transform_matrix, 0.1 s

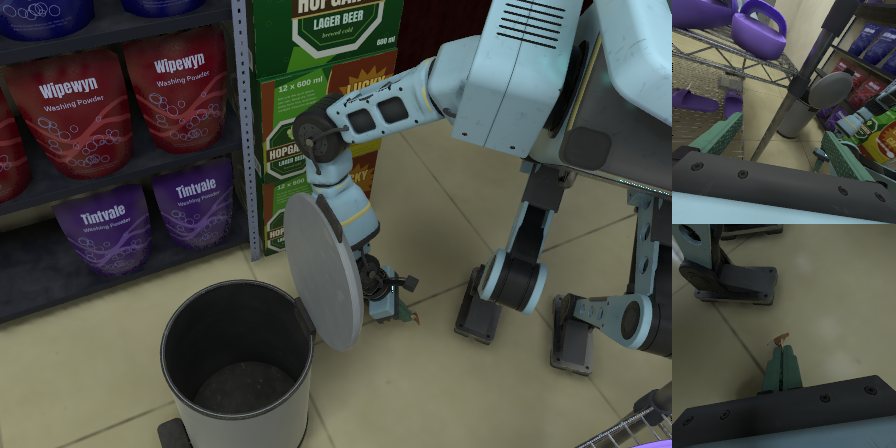R 143 -279 87, -15 58 -80, 96 26 1, 2. L 413 128 539, 34 -90 -27, -89 -40 22, 110. Camera 830 -288 1216, -60 -15 -78, -33 94 7
right matrix: -0.217 0.964 -0.151 0.143 0.771 0.264 0.579 -0.279 0.599 0.009 -0.801 0.087; gripper: 0.002
left matrix: 0.309 -0.888 0.341 0.413 -0.165 -0.403 -0.900 0.128 0.937 0.222 -0.271 0.539; gripper: 0.110

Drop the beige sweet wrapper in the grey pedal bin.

right matrix: -0.216 0.965 -0.151 0.143 0.769 0.263 0.582 -0.278 0.601 0.009 -0.799 0.088; gripper: 0.000
